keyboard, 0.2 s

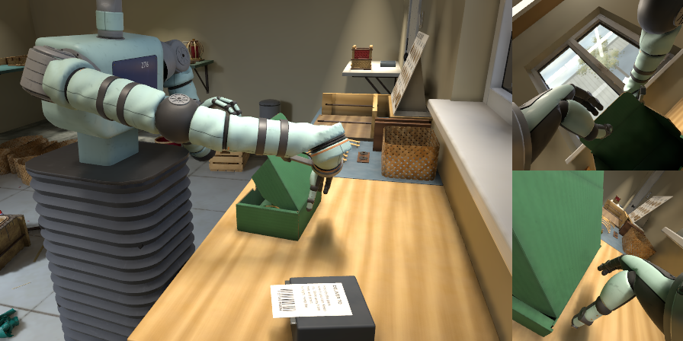R 130 395 866, -17 98 13, 42 -4 91, 81, tips 13 -10 103, 18 89 104, 4 90 105. L -64 246 978, 73 53 -43, -46 85 27, 28, tips 13 -19 104, 18 -60 105, 3 -60 105. Base. Camera 1279, -1 35 94, 100 2 0

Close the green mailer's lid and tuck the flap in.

R> a4 f13 w2
